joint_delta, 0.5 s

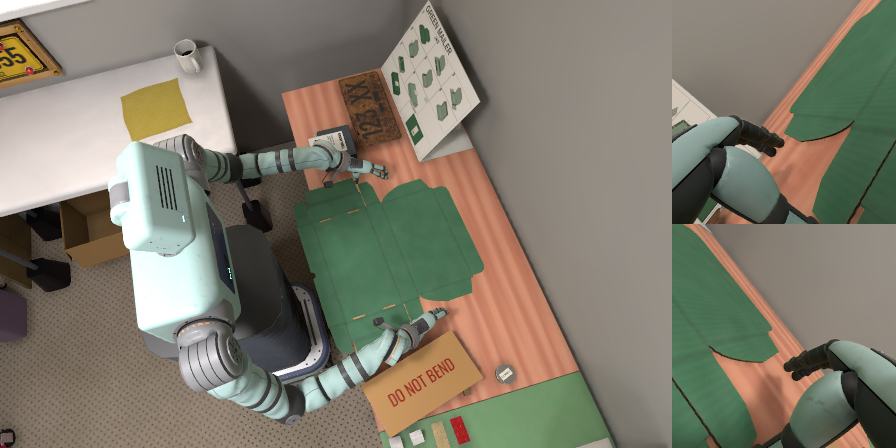R joints 13 22 -11 90 38 -46 10, 535 -231 888, 33 9 -94, 90 26 34, 81, tips 13 -11 103, 18 89 104, 3 90 105. L joints 9 24 -8 93 43 -47 4, 517 257 888, 33 -9 -94, -90 26 -34, 81, tips 13 12 103, 18 -89 104, 3 -90 105. Torso joints 365. Base. Camera 278 -418 2202, 6 39 -92, 96 -27 -5

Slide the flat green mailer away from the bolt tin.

R418491503603472475522500t500499500i500500500 L451540516634583418512500t499499500 B500500500
